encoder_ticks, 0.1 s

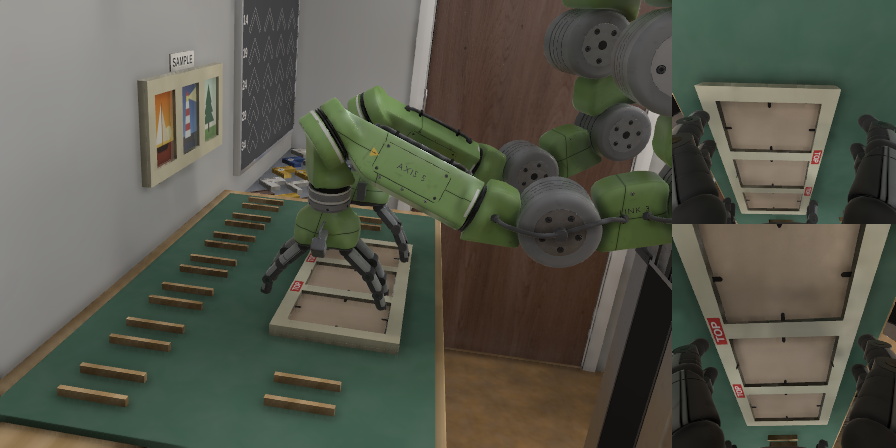R joints -14 -29 78 65 65 -145 -104, 435 -78 66, 1 14 -99, -100 3 0, 126, tips 19 -87 138, 18 87 139, -18 86 139, -18 -87 138. L joints -5 -28 87 52 64 -142 -117, 462 127 79, -1 -14 -99, 100 -2 0, 126, tips 18 87 138, 18 -87 139, -18 -87 138, -18 87 139. Torso joints 752. Base. Camera 352 924 489, 12 -93 -35, -99 -15 7
1893,1718,2932,2787,2793,404,859,126,19,-87,138,18,87,139,-18,86,139,-18,-87,138,1988,1735,3037,2634,2779,428,717,126,18,87,138,18,-87,139,-18,-87,138,-18,87,139,752,0,0,2048

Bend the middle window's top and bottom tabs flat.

1844,1742,2924,2767,2775,427,890,126,19,-87,138,18,87,139,-18,87,138,-18,-87,138,2046,1782,3030,2598,2797,403,679,126,18,87,139,18,-87,139,-18,-87,138,-18,87,138,752,0,0,2048
